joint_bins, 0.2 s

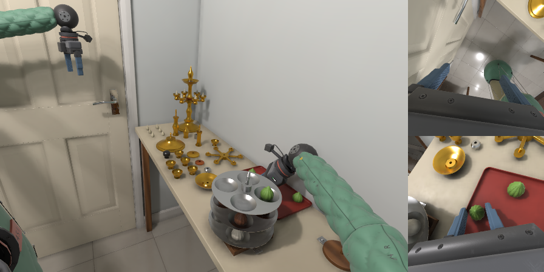R joints 93 52 -94 92 -50 73 -72, 811 -228 35, -17 62 -77, 97 26 0, 40. L joints 14 116 11 111 124 -102 24, 512 558 358, 0 0 -100, 0 -100 0, 110. Torso joints 494. Base. Camera 161 -530 521, 69 60 -40, 68 -73 6

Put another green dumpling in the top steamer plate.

127 128 128 128 127 127 127 92 128 128 128 128 128 128 128 255 128 128 128 128
